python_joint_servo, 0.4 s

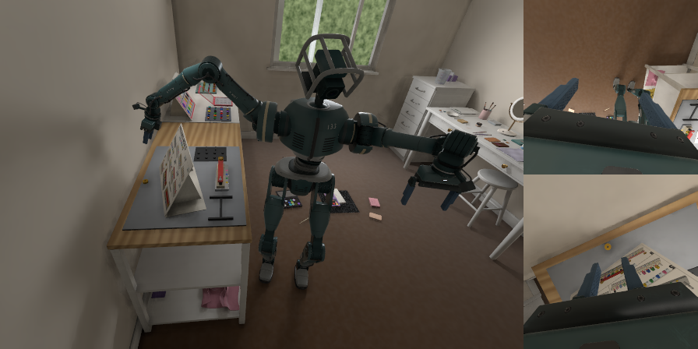R joints -12 138 -84 83 12 35 -6, 99 -778 269, 2 -34 -94, -100 -6 1, 38. L joints 108 52 -80 83 99 -116 34, 478 327 400, 0 0 -100, 0 -100 0, 110. Torso joints 413. Base. Camera 1143 -125 906, -81 -7 -59, -13 99 7
right.servo_j([-0.210, 2.416, -1.465, 1.454, 0.211, 0.606, -0.112])
right.gripper.move(0.038)
left.servo_j([1.888, 0.912, -1.393, 1.453, 1.728, -2.016, 0.595])
left.gripper.move(0.110)
torso.move(0.413)
base.move(0.000, 0.000, 0.000)

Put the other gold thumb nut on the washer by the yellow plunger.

right.servo_j([-0.189, 2.382, -1.461, 1.436, 0.194, 0.600, -0.149])
right.gripper.move(0.042)
left.servo_j([1.889, 0.910, -1.393, 1.453, 1.729, -2.017, 0.597])
base.move(0.000, -0.001, 0.000)
